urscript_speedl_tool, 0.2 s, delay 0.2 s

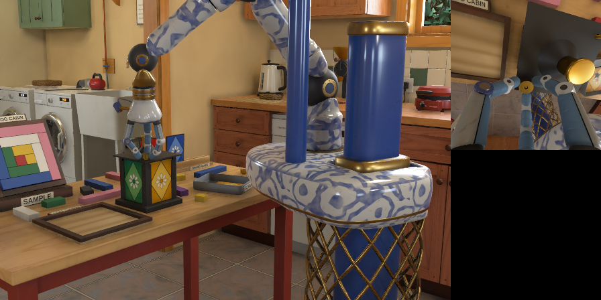R -212 279 1422, -1 99 11, 86 -4 50, 24, tips 0 -20 146, 18 11 147, -16 11 146. Base. Camera 441, 0 19 98, 100 0 0

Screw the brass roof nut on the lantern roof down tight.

speedl(in_tool([0.003, 0.000, -0.003, 0.03, 0.00, -2.15]), a=5)
rq_move(200)
set_thumb([0.000, -0.006, 0.005])
set_index([0.006, 0.002, 0.001])
set_middle([-0.008, 0.003, 0.004])
set_base([0.000, 0.000, 0.00])
